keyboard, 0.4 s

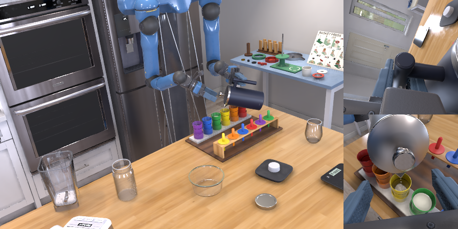R 147 854 1894, 83 53 -19, -12 -16 -98, 94. L 305 768 1866, 45 10 -89, -21 98 0, 24. Base. Camera 1049, -5 44 89, 99 11 0

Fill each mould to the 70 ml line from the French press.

L> w2 q1 x24
